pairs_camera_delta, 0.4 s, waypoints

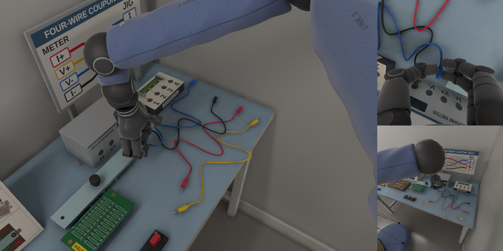R -138 57 918, 10 55 83, -26 82 -51, 5, tips 0 -15 158, 15 12 159, -15 13 160. Base. Camera 759, 0 -68 -73

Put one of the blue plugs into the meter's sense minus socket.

position x=-26 y=-9 z=+19 rotation rx=+2.3 ry=+6.5 rz=+8.9 grip=-5 thumb thumb_x=+0 thumb_y=+5 thumb_z=-2 index index_x=+0 index_y=-3 index_z=-2 middle middle_x=+0 middle_y=-4 middle_z=-2 | base forward=+0 left=+0 turn_left=+0.0
